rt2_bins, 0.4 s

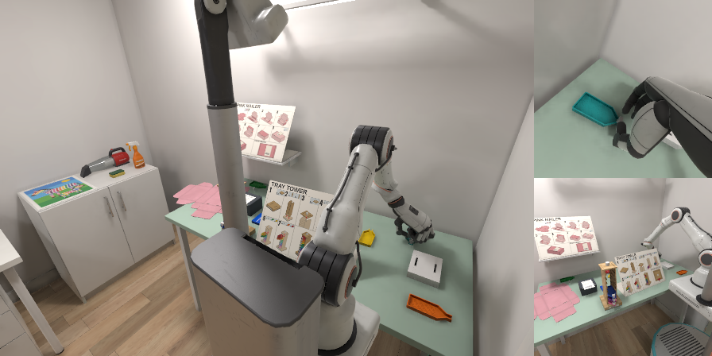R 712 -63 825, 9 0 -100, 10 -99 1, 9, tips 24 45 155, 26 89 156, 9 61 102, -14 57 91, -30 56 82. Base. Camera -343 -207 1561, 66 62 -42, 66 -75 -5

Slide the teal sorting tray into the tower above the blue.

0 128 128 120 130 113 128 232 128 128 128 128 128 128 128 128 129 128 128 128 128 127 129 128 128 128
